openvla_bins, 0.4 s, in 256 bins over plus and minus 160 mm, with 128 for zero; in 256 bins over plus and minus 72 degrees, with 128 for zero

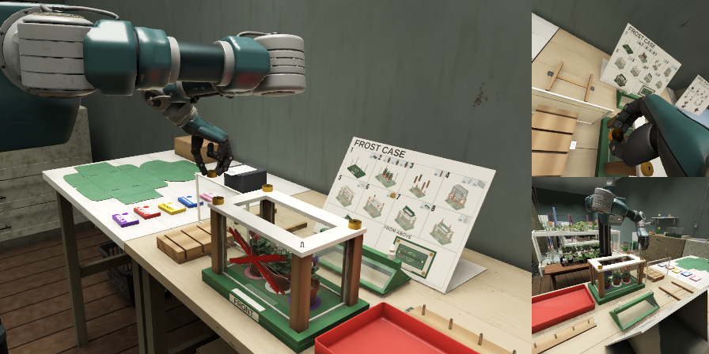R -130 -18 1114, -1 95 31, 95 -9 29, 17, tips 15 31 124, 24 63 125, 6 64 125, -10 42 56, -22 42 51. Base. Camera 565, 1 -95 -30

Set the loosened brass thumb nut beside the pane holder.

88 122 191 127 142 132 7 128 128 128 128 128 128 128 128 128 128 128 128 128 128 128 128 128 128
